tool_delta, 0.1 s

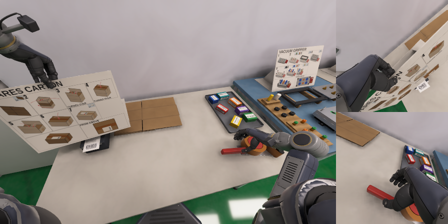R 361 543 288, -27 96 -3, -14 0 99, 51, tips 17 14 125, 21 81 126, 4 80 126, -12 80 122, -28 82 109. L -426 252 373, 4 96 -27, 16 -28 -95, 0, tips 16 -40 124, 22 -53 126, 5 -51 124, -13 -48 121, -28 -50 109. Base. Head -3 47. Camera 1405, 0 73 68, 100 0 0

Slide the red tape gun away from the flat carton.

R500500500500500500495t551547480i503542488m500541497r498527498l496511498 L500500499500500500501t500474488i497522489m499505497r501504499l500499500 B500500500
